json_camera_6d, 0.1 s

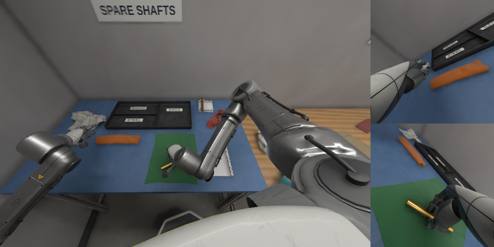R -57 197 645, 0 67 75, -44 -67 60, 19, tips 16 33 135, 25 69 136, 7 67 136, -11 67 132. L -449 106 597, -3 60 80, 30 77 -57, 38, tips 30 -104 102, 29 -155 105, 5 -162 115, -19 -156 105. Base. Head -18 48. Camera 630, 0 -67 -75
{"right": {"position": [-0.057, 0.197, 0.645], "rotation": [-0.896, 0.331, -0.296, -0.444, -0.668, 0.597], "gripper": 0.019, "thumb": [0.016, 0.033, 0.135], "index": [0.025, 0.069, 0.136], "middle": [0.007, 0.067, 0.136], "ring": [-0.011, 0.067, 0.132]}, "left": {"position": [-0.449, 0.106, 0.597], "rotation": [0.954, -0.223, 0.201, 0.300, 0.766, -0.569], "gripper": 0.038, "thumb": [0.030, -0.104, 0.102], "index": [0.029, -0.155, 0.105], "middle": [0.005, -0.162, 0.115], "ring": [-0.019, -0.156, 0.105]}, "base": [0.000, 0.000, 0.000], "head": [-0.313, 0.838]}

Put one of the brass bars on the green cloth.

{"right": {"position": [-0.057, 0.198, 0.645], "rotation": [-0.896, 0.331, -0.296, -0.444, -0.667, 0.598], "gripper": 0.001, "thumb": [0.017, 0.046, 0.130], "index": [0.024, 0.059, 0.133], "middle": [0.006, 0.062, 0.134], "ring": [-0.011, 0.064, 0.131]}, "left": {"position": [-0.449, 0.106, 0.597], "rotation": [0.954, -0.223, 0.202, 0.299, 0.766, -0.569], "gripper": 0.038, "thumb": [0.030, -0.104, 0.102], "index": [0.029, -0.155, 0.105], "middle": [0.005, -0.165, 0.110], "ring": [-0.019, -0.156, 0.105]}, "base": [0.000, 0.000, 0.000], "head": [-0.310, 0.838]}
